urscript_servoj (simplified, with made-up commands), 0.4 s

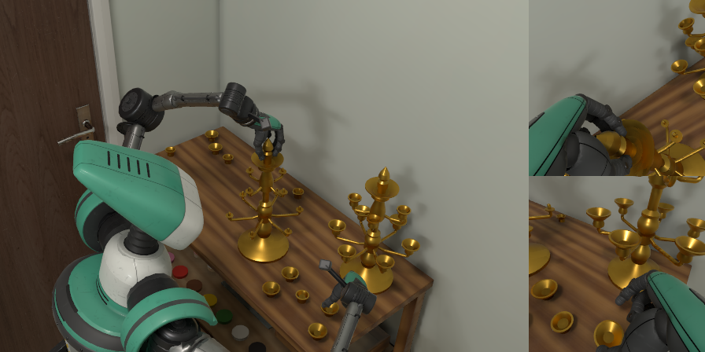R joints 90 64 -75 107 104 -50 17, 535 -123 78, -22 45 -86, 88 48 3, 38, tips 15 11 125, 15 83 125, 6 44 74, -10 40 66, -21 39 60. L joints 147 51 -90 107 91 -100 67, 488 184 333, 1 0 -100, -97 -25 -1, 23, tips 15 -28 124, 24 -65 125, 6 -66 126, -10 -40 66, -21 -39 60. Torso joints 157. Base. Camera -166 -1066 1336, 36 71 -61, 90 -44 4
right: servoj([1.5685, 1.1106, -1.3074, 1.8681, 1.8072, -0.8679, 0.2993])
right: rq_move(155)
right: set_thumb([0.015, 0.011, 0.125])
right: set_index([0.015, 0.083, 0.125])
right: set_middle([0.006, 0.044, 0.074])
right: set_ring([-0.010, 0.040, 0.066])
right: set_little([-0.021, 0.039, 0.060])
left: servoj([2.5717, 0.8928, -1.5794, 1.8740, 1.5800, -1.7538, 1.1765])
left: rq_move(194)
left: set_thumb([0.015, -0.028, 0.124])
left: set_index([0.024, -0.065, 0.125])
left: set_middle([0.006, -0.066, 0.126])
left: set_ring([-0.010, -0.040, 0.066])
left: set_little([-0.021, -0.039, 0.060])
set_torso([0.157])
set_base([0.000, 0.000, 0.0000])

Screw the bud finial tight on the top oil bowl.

right: servoj([1.5651, 1.1095, -1.3089, 1.8649, 1.8081, -0.8658, 0.2957])
right: rq_move(156)
right: set_ring([-0.010, 0.041, 0.066])
right: set_little([-0.021, 0.038, 0.060])
left: servoj([2.4207, 1.0296, -1.4468, 1.7972, 1.8392, -1.4975, 0.3407])
left: rq_move(241)
left: set_thumb([0.017, -0.048, 0.118])
left: set_index([0.023, -0.054, 0.122])
left: set_middle([0.006, -0.054, 0.121])
left: set_ring([-0.010, -0.040, 0.060])
left: set_little([-0.021, -0.039, 0.055])
set_torso([0.158])
set_base([0.000, 0.000, -0.0004])
